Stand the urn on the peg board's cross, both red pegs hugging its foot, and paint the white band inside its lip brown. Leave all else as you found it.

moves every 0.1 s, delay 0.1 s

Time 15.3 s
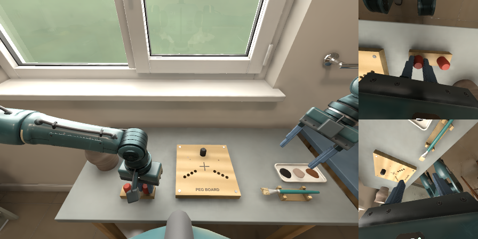C540 R583588315454587482564518425070e634542255 L474622309500600500401500516023e404543299 E500540

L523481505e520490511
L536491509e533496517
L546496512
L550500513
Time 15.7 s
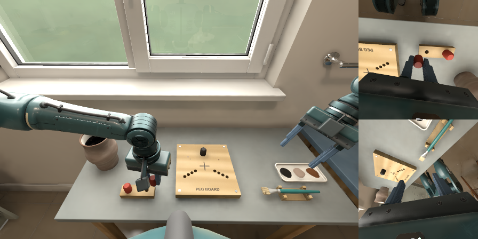C540 R583588315454587482564518425070e634542255 L483614311500600500401500516023e411539303 E500540

L551500513
L550500513
L550500512e549503508
L551500513
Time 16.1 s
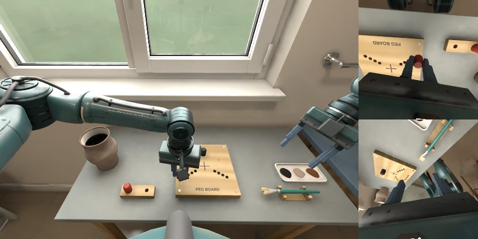C540 R583588315454587482564518425070e634542255 L502614316500600499401500516023e432541310 E500540

L551500513
L549501512
L545502512
L534506509
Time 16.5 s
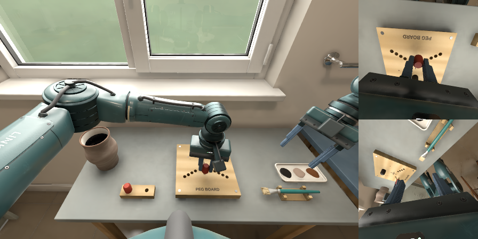C540 R583588315454587482564518425070e634542255 L525614322500600499401500516023e453544310 E500540

L521510506
L510508504
L503503502501501500500
hold
